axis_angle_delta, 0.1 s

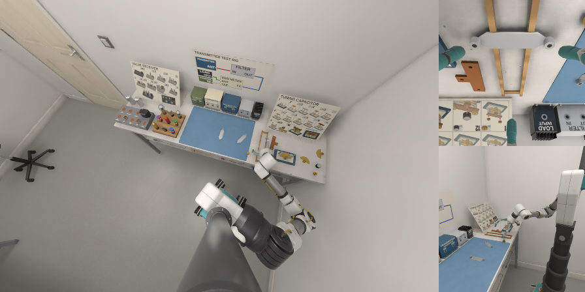R 534 4 55, 56 22 -80, 6 95 30, 138, tips 0 -75 200, 65 38 200, -66 37 200. Base. Camera 22 27 1104, 29 22 -93, 61 -79 0

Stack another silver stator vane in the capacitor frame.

position: -0.1 0.0 -1.5; rotation: 0.99 0.06 0.15 0.1; gripper: 13.9; thumb: 0.0 0.0 0.0; index: 0.0 0.0 0.0; middle: 0.0 0.0 0.0
base: 0.0 0.0 0.0
